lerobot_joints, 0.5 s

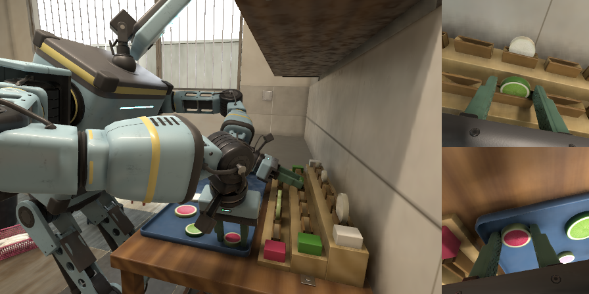R joints 111 50 -90 98 98 -69 -45, 533 -208 19, 1 35 -94, -100 1 0, 40. L joints 123 15 -119 96 14 -72 -66, 674 54 74, 94 0 -34, 0 -100 -1, 50. Torso joints 373. Base. Camera 619 -645 310, -25 94 -21, 96 27 3
{"right_j1.pos": 110.7, "right_j2.pos": 49.9, "right_j3.pos": -89.6, "right_j4.pos": 97.6, "right_j5.pos": 97.6, "right_j6.pos": -69.4, "right_j7.pos": -44.9, "right_grip.pos": 36, "left_j1.pos": 123.1, "left_j2.pos": 15.1, "left_j3.pos": -119.0, "left_j4.pos": 95.6, "left_j5.pos": 14.3, "left_j6.pos": -71.9, "left_j7.pos": -66.0, "left_grip.pos": 46, "t1.pos": 372.9, "forward.pos": 0.0, "left.pos": 0.0, "turn_left.pos": 0.0}

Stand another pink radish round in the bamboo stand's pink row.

{"right_j1.pos": 119.7, "right_j2.pos": 42.1, "right_j3.pos": -92.3, "right_j4.pos": 103.5, "right_j5.pos": 85.9, "right_j6.pos": -75.9, "right_j7.pos": -41.8, "right_grip.pos": 35, "left_j1.pos": 125.7, "left_j2.pos": 20.8, "left_j3.pos": -112.5, "left_j4.pos": 105.8, "left_j5.pos": 29.5, "left_j6.pos": -78.9, "left_j7.pos": -61.8, "left_grip.pos": 9, "t1.pos": 375.0, "forward.pos": 0.0, "left.pos": 0.0, "turn_left.pos": 0.0}
